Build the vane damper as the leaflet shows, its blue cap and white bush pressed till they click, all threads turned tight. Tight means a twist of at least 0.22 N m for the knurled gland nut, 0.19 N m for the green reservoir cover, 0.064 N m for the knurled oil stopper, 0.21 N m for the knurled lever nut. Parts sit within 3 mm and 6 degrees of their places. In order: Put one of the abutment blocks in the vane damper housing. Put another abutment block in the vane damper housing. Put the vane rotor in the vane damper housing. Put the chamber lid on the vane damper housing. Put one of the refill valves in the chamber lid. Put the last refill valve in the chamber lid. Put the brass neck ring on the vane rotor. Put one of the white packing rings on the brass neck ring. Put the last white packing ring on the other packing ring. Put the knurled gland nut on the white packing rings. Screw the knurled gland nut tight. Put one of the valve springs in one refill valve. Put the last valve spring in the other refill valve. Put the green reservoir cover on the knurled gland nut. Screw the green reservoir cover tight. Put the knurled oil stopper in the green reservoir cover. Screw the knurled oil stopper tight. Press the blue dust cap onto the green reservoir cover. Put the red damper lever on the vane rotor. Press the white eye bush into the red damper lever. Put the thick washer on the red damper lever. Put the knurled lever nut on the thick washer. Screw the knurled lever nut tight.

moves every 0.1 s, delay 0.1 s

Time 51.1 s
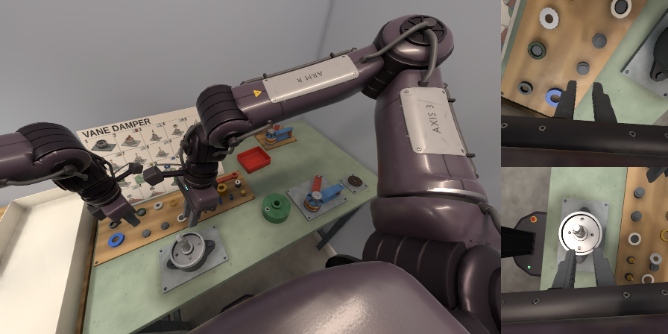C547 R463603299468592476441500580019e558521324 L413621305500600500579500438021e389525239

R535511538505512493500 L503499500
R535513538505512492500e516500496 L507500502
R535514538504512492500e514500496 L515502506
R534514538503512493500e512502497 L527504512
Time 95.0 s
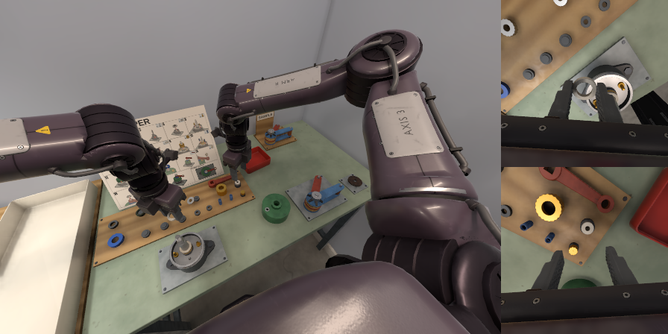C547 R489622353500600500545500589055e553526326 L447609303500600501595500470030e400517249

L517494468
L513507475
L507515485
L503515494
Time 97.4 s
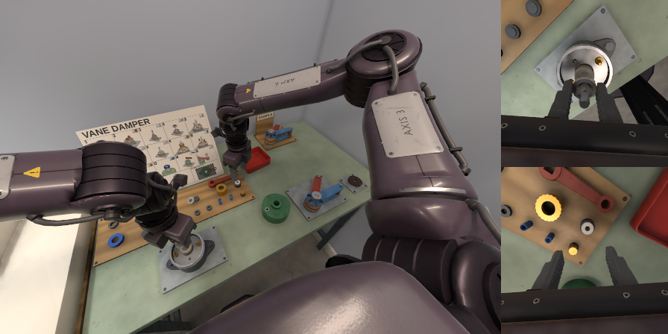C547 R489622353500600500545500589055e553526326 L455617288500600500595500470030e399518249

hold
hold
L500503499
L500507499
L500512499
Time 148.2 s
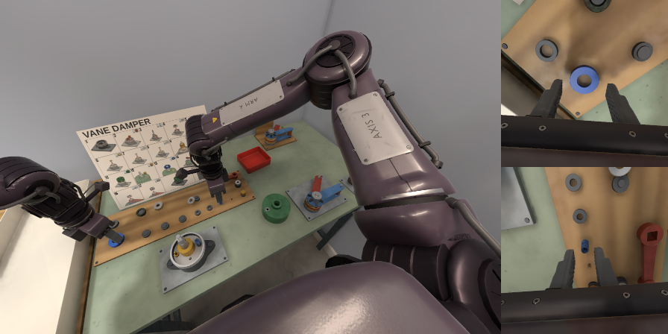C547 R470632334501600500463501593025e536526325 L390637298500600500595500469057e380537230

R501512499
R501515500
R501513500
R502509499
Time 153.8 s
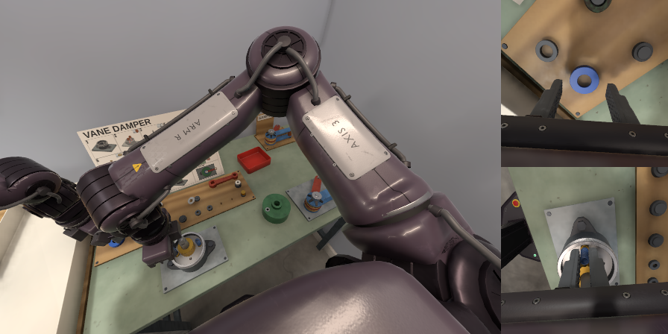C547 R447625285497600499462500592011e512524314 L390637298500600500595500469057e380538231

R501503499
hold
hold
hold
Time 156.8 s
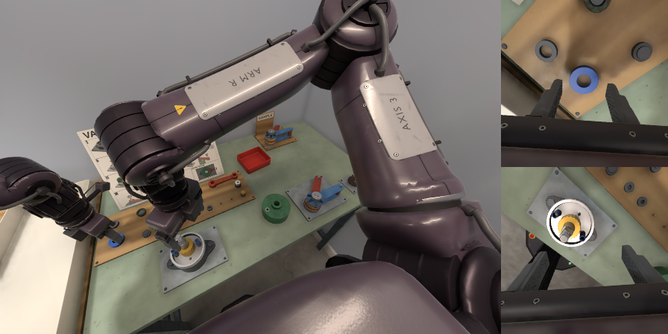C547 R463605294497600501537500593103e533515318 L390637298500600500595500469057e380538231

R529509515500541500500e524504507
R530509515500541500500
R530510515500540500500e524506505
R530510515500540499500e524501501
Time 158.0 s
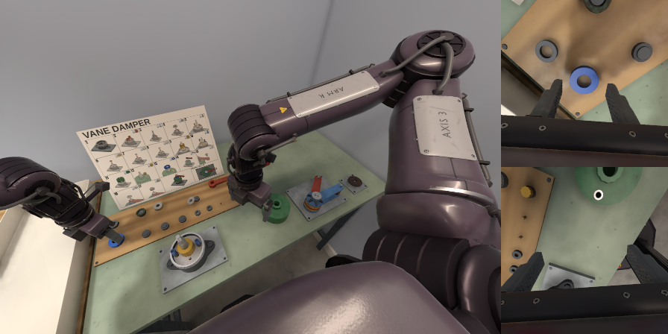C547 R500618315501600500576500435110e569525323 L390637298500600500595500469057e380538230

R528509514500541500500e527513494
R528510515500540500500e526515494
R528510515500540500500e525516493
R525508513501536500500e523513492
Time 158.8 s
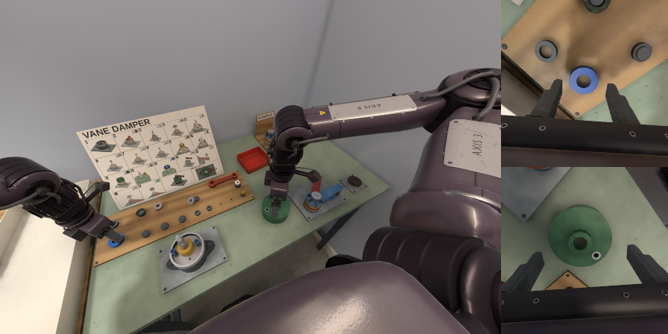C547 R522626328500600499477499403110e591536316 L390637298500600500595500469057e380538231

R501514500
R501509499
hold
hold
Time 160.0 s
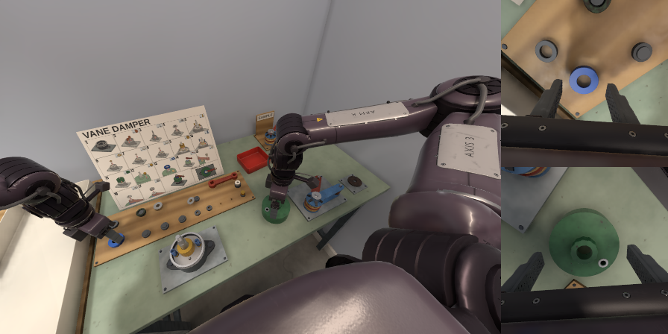C547 R523632329500600499470499405110e591538317 L390637298500600500595500469057e380538231

hold
R501504499
R501509499501500500500
R501514499
R500516499
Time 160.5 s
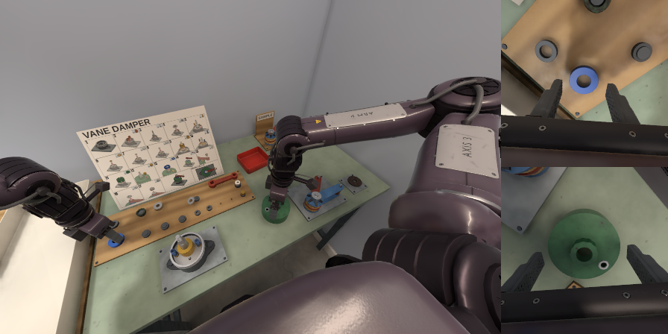C547 R523634329500600500470500405110e591539317 L390637298500600500595500469057e380538231

R500514499
R500510499500500500460
R500505499500500500460
R501501499500500500460
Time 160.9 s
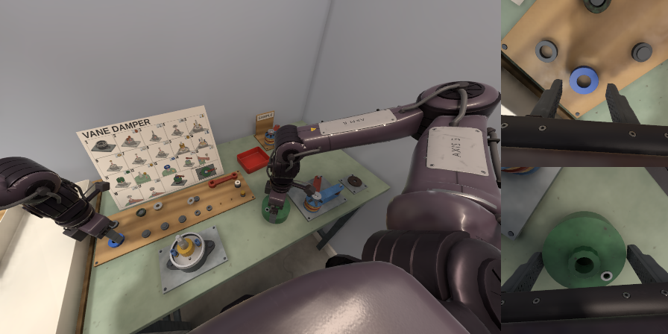C547 R523640329500600500470500405110e590541319 L390637298500600500595500469057e380538231

hold
hold
R500499499500500500490
R500499499500500500490
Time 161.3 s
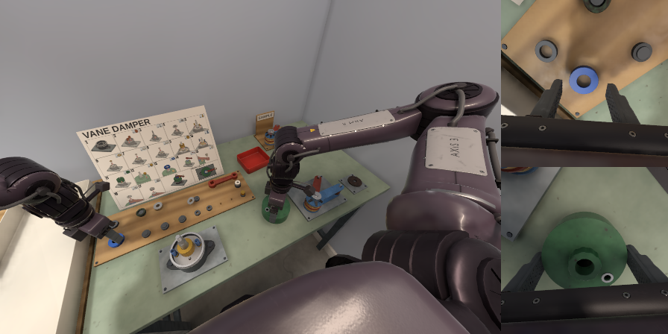C547 R523641329500600500470500405103e590541319 L390637298500600500595500469057e380538231

R500499499500500500490
R500498499
R500491499
R500482499
R497472497501498500500
R493464495501494500500
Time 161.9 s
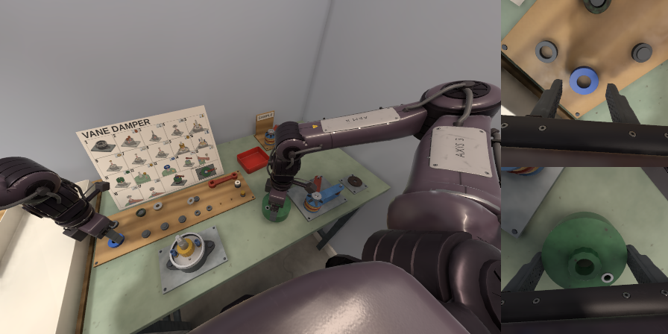C547 R523636328500600500470500405103e590540318 L390637298500600500595500469057e380538230

R488468493500485500500
R484478490500475500500
R478482486500467500500e478481507
R472480483500462500500
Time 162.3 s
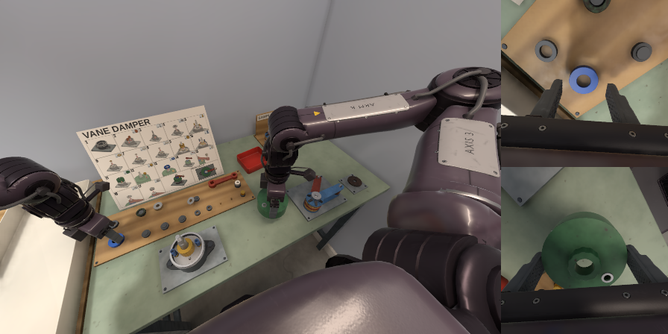C547 R517624325500600500499500400103e588535318 L390637298500600500595500470057e380538231

R470480482500461500500
R470480481500460500500
R471480482500460500500e469481504
R471480482500460500500e469480502
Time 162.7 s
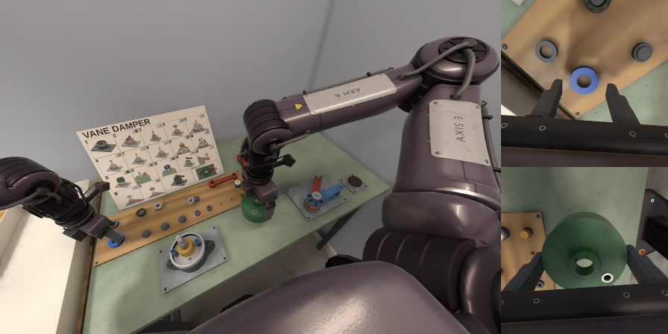C547 R504616317500600500557500418103e576527321 L390637298500600500595500469057e380538230

R470480482500459501500e470481500
R471480482500459501500e470482498
R471480482500460500500e470483496
R471480482500460500500e470483494
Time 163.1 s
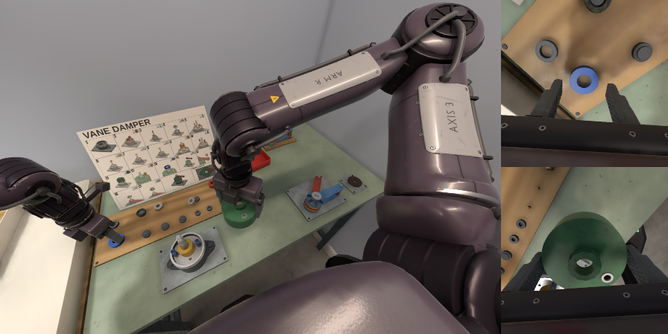C547 R491608309500600500595500468103e563518321 L390637298500600500595500469057e380538230

R471480482500460501500e471484492
R470481482500460501500e471484491
R471484482500459500500e469486489
R471487482500459500500e469487488
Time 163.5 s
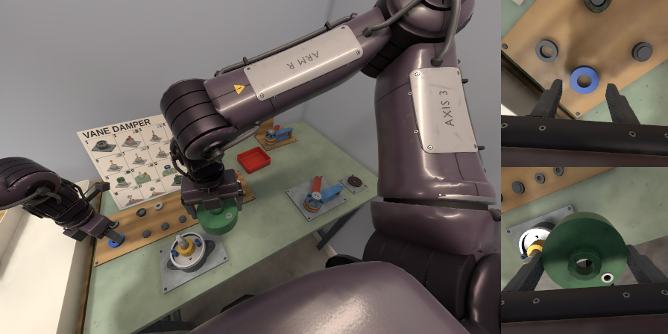C547 R477601301500600500596500530103e549511317 L390637298500600500595500469057e380538231

R469490481499460501500e468489487
R469493481500461501500e468490486
R472497483500464501500e470493486
R477499485500469501500e474496487
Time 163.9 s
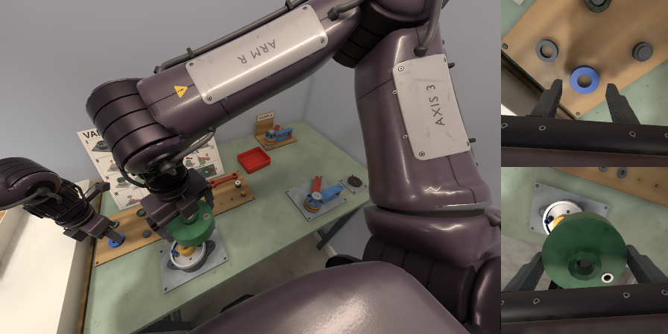C547 R463598293500600500561500579103e536505311 L390638298500600500595500469057e380538231

R484502489500476500500e480499490
R490506493500483500500e485501494
R494512496500491501500e487506500
R497518497500497501500e488509503
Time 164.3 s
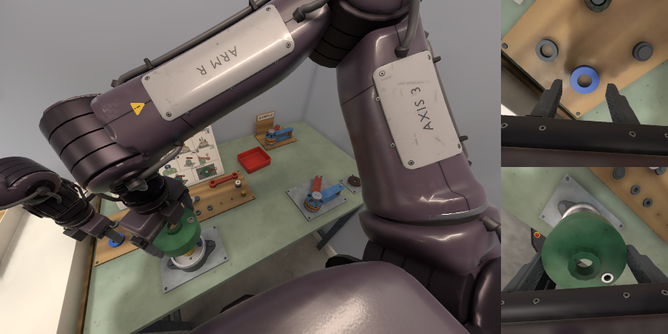C547 R456600289500600500531500595103e527504307 L390637298500600500595500469057e381538231

R500521498e489510504
R501521498e490510505
R502518499e492510505
R502513499e494508503
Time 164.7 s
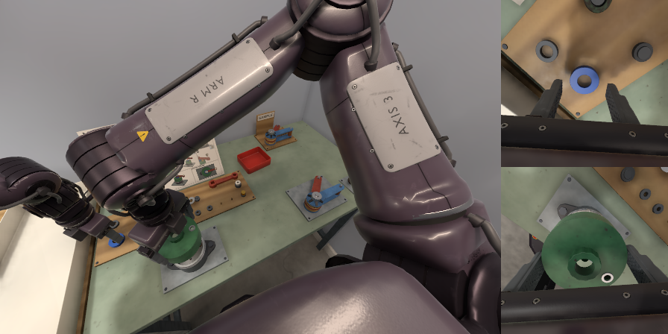C547 R455611288500600500530500595103e522508309 L390637298500600500595500469057e381538231

R502506499e496505501
Re498501500
hold
hold
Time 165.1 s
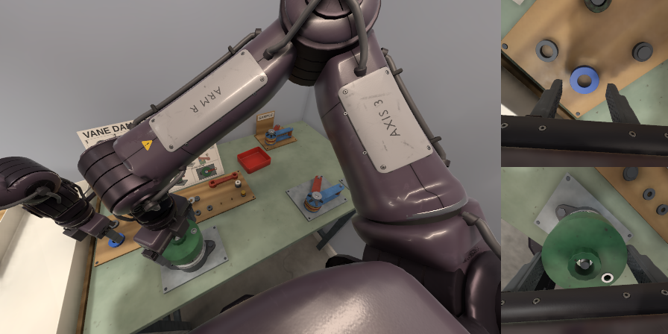C547 R455614288500600500530500595103e521510309 L390637298500600500595500469057e380538231

hold
hold
R502498500
R503498500
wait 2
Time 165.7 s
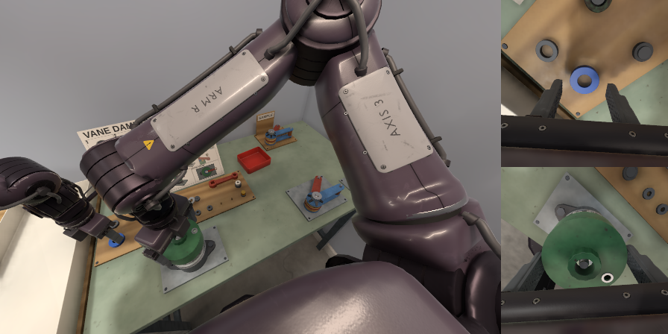C547 R456614289500600500530500595103e521510310 L390637298500600500595500469057e380538231

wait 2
R502500499500501500500
R502502499
R502503499
R501503499
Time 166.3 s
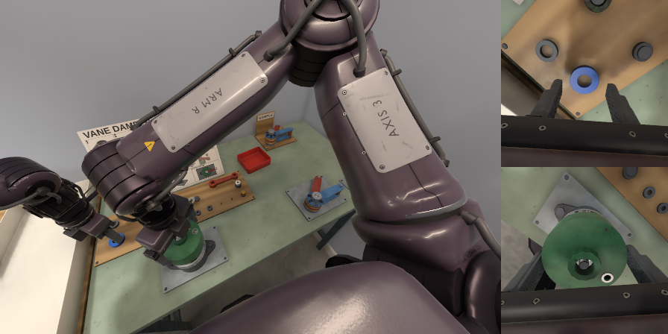C547 R456615288500600500531500595103e520511310 L390637298500600500595500469057e380538231

R501503499
R501503500
R501502500
R502502499
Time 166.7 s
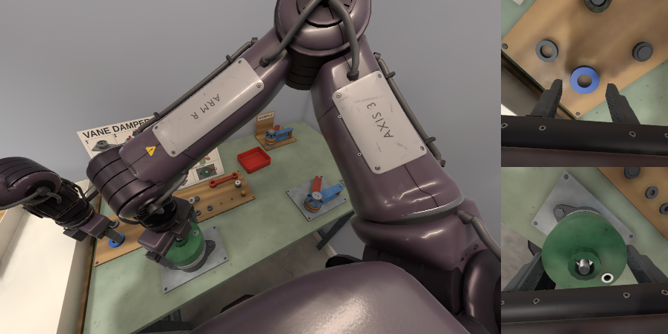C547 R456617288500600500531500595103e519512310 L390637298500600500595500469057e380538231

R502503499
R501503499
R501503499
R502503499
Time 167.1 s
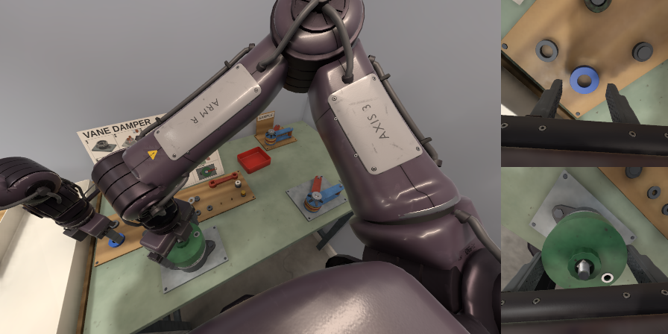C547 R456619288500600500531500595103e519513311 L390637298500600500595500469057e380538231

R502503499
R502503500
R502503500
R501503499
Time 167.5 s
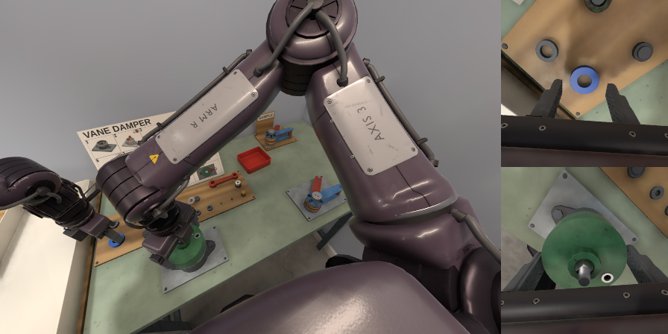C547 R456622288500600500531500595103e518514311 L390637298500600500595500469057e380538231

R501503499
R502503499
R502503499
R502502499
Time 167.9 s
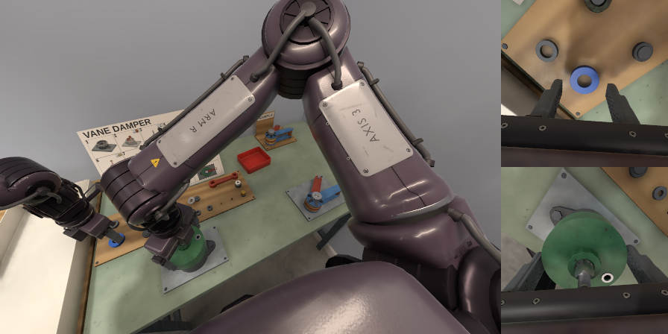C547 R456624288500600500531500595103e517516312 L390637298500600500595500469057e380538231

R502498499
hold
hold
hold
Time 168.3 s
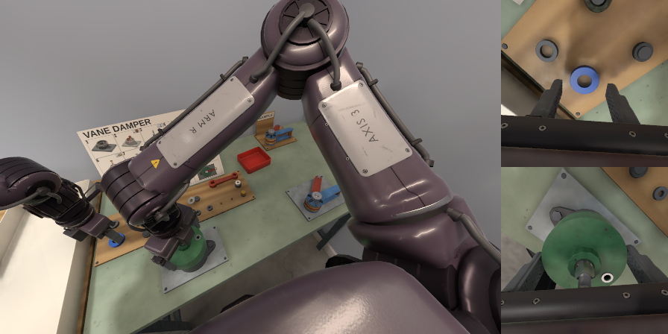C547 R456624288500600500531500595103e517516312 L390637298500600500595500469057e381538231

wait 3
R502499500500502500500
R502499500500512500500
R502499500500524500500
R502499500500538500500
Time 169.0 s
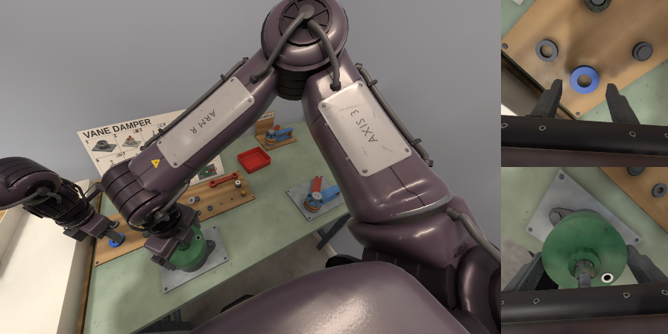C547 R456624289500600500539500592103e517517312 L390637298500600500595500469057e381538231

R502499500500550500500
R502499500500555500500e500515509
R502499500500555500500
R502499499500555500500
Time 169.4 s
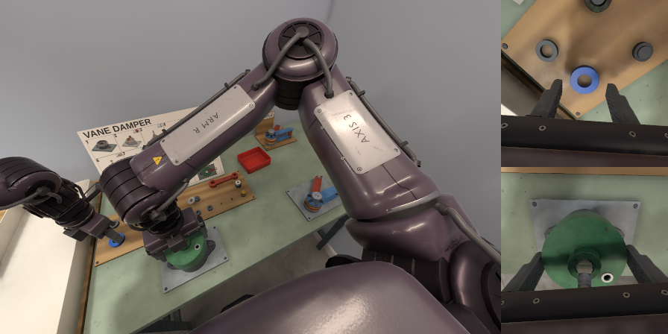C547 R456624288500600500589500545103e517522316 L391637298500600500595500469057e381538231

R503499499500555500500e500513506
R503499499500555500500
R503499499500554500500e500507503
R503499499500555500500e500502501
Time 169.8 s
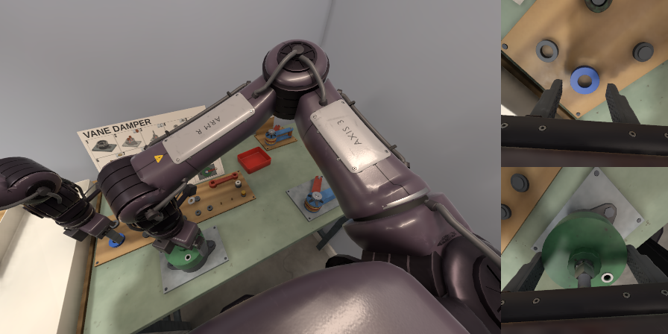C547 R456624288500600501593500463103e518528319 L391637298500600500595500469057e381538231

R503499499500555500500e500502501
R503499499500554500500e499500500
R503499499500554500500e499499499
R503499499500555500500e500498499
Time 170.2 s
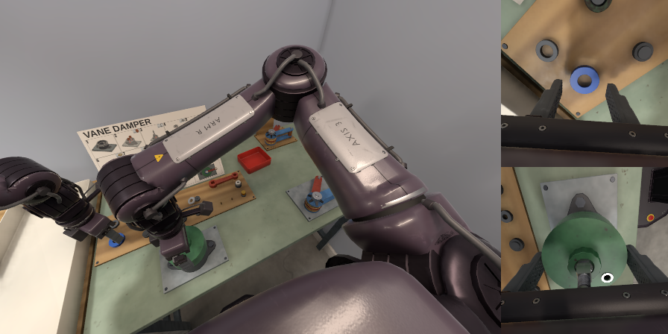C547 R456624288500600500534500406103e518529320 L391637298500600500595500469057e381538231

R503499499500553500500e499502500
R503499499500543500500
R503500499500531500510
R503500499500516500500
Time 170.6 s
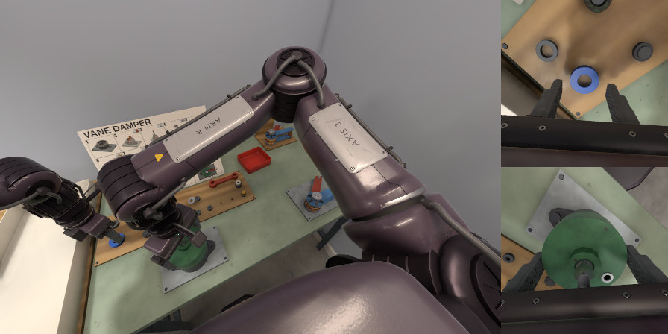C547 R456624288500600500459500409103e518530320 L391637298500600500595500469057e381538231

R503500499500505500500
hold
R501500499500497500500
R500500499500487500500
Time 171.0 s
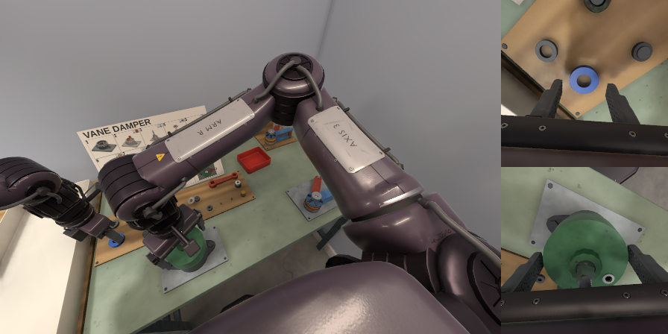C547 R456625288500600500445500416110e517532321 L390637298500600500595500469057e380538231

R501499499500476500500e499493497
R501499499500462500500
R502500499500451500500e499487494
R502499500500446500500
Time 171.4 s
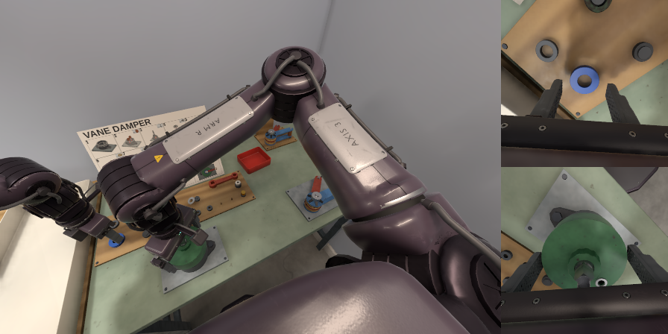C547 R456625288501600500479501402110e517529319 L390637298500600500595500470057e380538231

R501499500500445501500
R501499499499445500500e499486492
R502500499500446500500
R501499499500446501500e498485490
